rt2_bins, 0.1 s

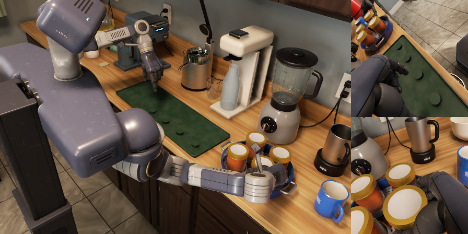R 502 -308 99, 37 67 -64, 88 -47 0, 64, tips 15 6 125, 21 83 125, 4 86 126, -13 84 122, -27 81 109. L 481 298 149, 1 1 -100, 17 99 1, 60, tips 15 5 125, 15 -98 126, 6 -43 74, -10 -40 66, -22 -40 59. Base. Camera -192 -668 841, 52 61 -60, 77 -64 2

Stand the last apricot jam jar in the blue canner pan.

0 128 128 125 128 128 128 126 128 128 128 128 128 128 128 128 128 128 128 128 128 128 128 128 128 128 128 128 128 93 128 128 128 128 128 128 128 128 128 128 128 128 128 128 128 128 128 128
